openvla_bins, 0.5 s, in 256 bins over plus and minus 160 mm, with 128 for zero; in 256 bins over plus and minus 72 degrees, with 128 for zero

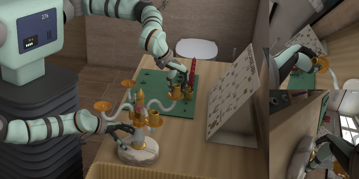R -19 190 1285, 73 68 1, 45 -48 75, 80, tips 2 -6 103, 13 88 104, 3 85 105. L 144 -5 1205, -4 88 47, -95 11 -30, 22, tips 13 -21 104, 20 -55 105, 5 -57 105. Base. Camera 818, 2 -88 -48

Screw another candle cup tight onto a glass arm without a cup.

128 128 128 128 128 128 248 128 128 128 128 128 128 128 128 128 128 131 129 128 128 128 23 128 128 128 128 128 128 128 128 128 128 128 128
